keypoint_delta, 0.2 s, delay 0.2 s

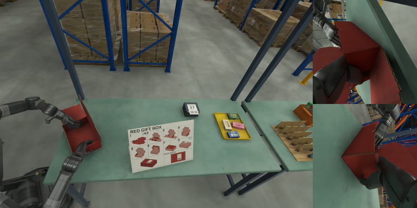R -350 984 503, 45 78 44, -56 -14 82, 15, tips 18 37 124, 21 67 124, 4 67 124, -12 67 122, -28 69 109. L -486 989 707, 57 66 50, -55 -15 82, 0, tips 15 -41 123, 21 -54 126, 3 -51 123, -12 -49 120, -27 -50 108. Base. Camera 1014, 7 71 70, 100 -9 0

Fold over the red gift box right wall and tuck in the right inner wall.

R496520496498491520513495495t499513495i500498499m500498499r500499500l500501500 L502510501496503500496504500t506463478i498527487m501507497r500502499l500500500 B500500500
